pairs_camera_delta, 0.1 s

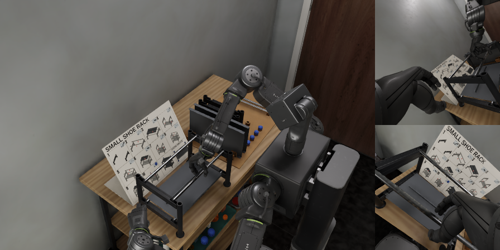R 48 200 1577, 18 87 46, -74 -19 65, 38, tips 8 12 103, 15 62 105, 3 62 104, -8 34 56, -18 33 50. L -147 320 1343, 4 26 97, 24 93 -26, 31, tips 9 -18 104, 17 -61 105, 3 -61 105, -8 -34 56, -17 -33 50. Base. Camera 1407, 0 -74 -67

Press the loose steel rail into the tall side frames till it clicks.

R: position x=+0 y=+0 z=+0 grip=-5 thumb thumb_x=+0 thumb_y=+5 thumb_z=+1 index index_x=+1 index_y=+0 index_z=+0 middle middle_x=+1 middle_y=-1 middle_z=+1 ring ring_x=+0 ring_y=+0 ring_z=+0 little little_x=+0 little_y=+0 little_z=+0 | L: position x=+0 y=+0 z=+0 rotation rx=+0.0 ry=+0.0 rz=+0.0 grip=+1 thumb thumb_x=+0 thumb_y=+1 thumb_z=+0 index index_x=+1 index_y=-1 index_z=+0 middle middle_x=+0 middle_y=-1 middle_z=+0 ring ring_x=-1 ring_y=+0 ring_z=+0 little little_x=+0 little_y=+0 little_z=+0 | base forward=+0 left=+0 turn_left=+0.0
